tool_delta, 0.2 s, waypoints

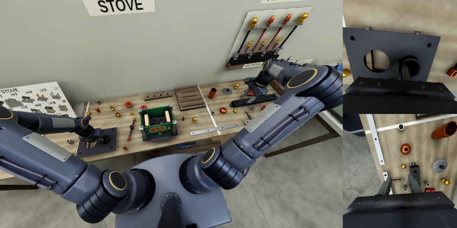R 486 563 474, 0 100 0, -12 0 99, 46. L -463 722 252, 0 100 0, 98 0 20, 5. Base. Camera 756, 0 85 53, 100 0 0

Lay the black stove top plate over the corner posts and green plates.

R500500500500500500500 L500499495500500500495 B500500500
